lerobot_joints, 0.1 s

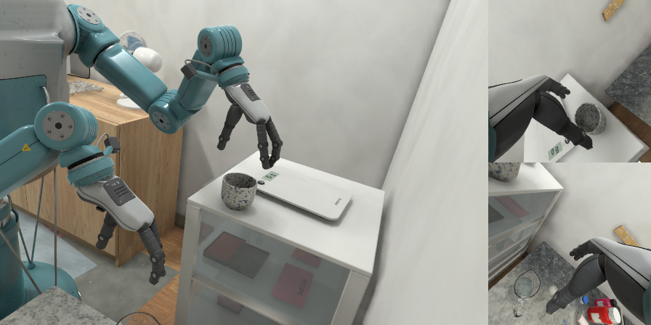R joints 47 4 -36 106 1 -100 36, 563 -67 792, 0 0 -100, 100 0 0, 96, tips 15 -12 123, 21 106 124, 4 106 125. L joints 66 15 -20 99 24 -105 19, 630 181 921, 0 0 -100, -99 12 0, 96, tips 15 10 124, 21 -103 125, 4 -103 125. Torso joints 181. Camera 863 -399 1167, -34 86 -39, 89 42 16
{"right_j1.pos": 46.7, "right_j2.pos": 4.2, "right_j3.pos": -35.7, "right_j4.pos": 106.1, "right_j5.pos": 0.7, "right_j6.pos": -99.8, "right_j7.pos": 36.0, "right_grip.pos": 100, "right_thumb_x.pos": 15.0, "right_thumb_y.pos": -12.0, "right_thumb_z.pos": 123.1, "right_index_x.pos": 21.2, "right_index_y.pos": 105.6, "right_index_z.pos": 124.3, "right_middle_x.pos": 4.0, "right_middle_y.pos": 106.3, "right_middle_z.pos": 125.3, "left_j1.pos": 66.2, "left_j2.pos": 14.7, "left_j3.pos": -20.4, "left_j4.pos": 98.7, "left_j5.pos": 23.8, "left_j6.pos": -105.5, "left_j7.pos": 18.5, "left_grip.pos": 100, "left_thumb_x.pos": 15.2, "left_thumb_y.pos": 9.6, "left_thumb_z.pos": 123.8, "left_index_x.pos": 21.2, "left_index_y.pos": -102.9, "left_index_z.pos": 125.2, "left_middle_x.pos": 4.2, "left_middle_y.pos": -103.5, "left_middle_z.pos": 125.3, "t1.pos": 180.9}

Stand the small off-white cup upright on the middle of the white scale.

{"right_j1.pos": 46.6, "right_j2.pos": 3.7, "right_j3.pos": -35.3, "right_j4.pos": 107.1, "right_j5.pos": -0.1, "right_j6.pos": -100.5, "right_j7.pos": 35.4, "right_grip.pos": 100, "right_thumb_x.pos": 15.0, "right_thumb_y.pos": -12.0, "right_thumb_z.pos": 123.1, "right_index_x.pos": 21.2, "right_index_y.pos": 105.6, "right_index_z.pos": 124.3, "right_middle_x.pos": 4.0, "right_middle_y.pos": 106.3, "right_middle_z.pos": 125.3, "left_j1.pos": 67.9, "left_j2.pos": 14.6, "left_j3.pos": -20.0, "left_j4.pos": 99.5, "left_j5.pos": 24.2, "left_j6.pos": -107.4, "left_j7.pos": 18.8, "left_grip.pos": 100, "left_thumb_x.pos": 15.2, "left_thumb_y.pos": 9.7, "left_thumb_z.pos": 124.1, "left_index_x.pos": 21.2, "left_index_y.pos": -103.8, "left_index_z.pos": 125.1, "left_middle_x.pos": 4.1, "left_middle_y.pos": -103.6, "left_middle_z.pos": 125.3, "t1.pos": 170.5}
